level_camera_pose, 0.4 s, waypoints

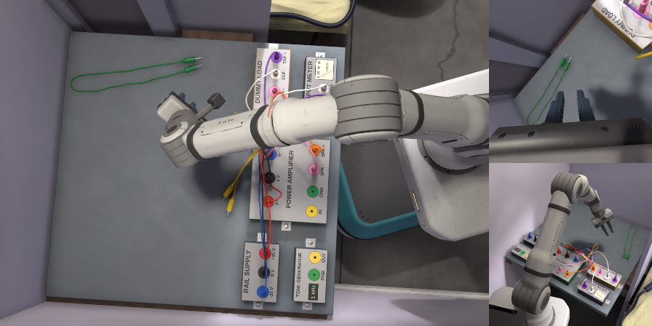R -136 1281 257, -7 85 53, 71 41 -57, 21. Base. Camera 1427, -1 100 10, 100 1 0
R466820314493585553571541443021 B500500500

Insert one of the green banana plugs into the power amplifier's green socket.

R460827329528589535547519414021
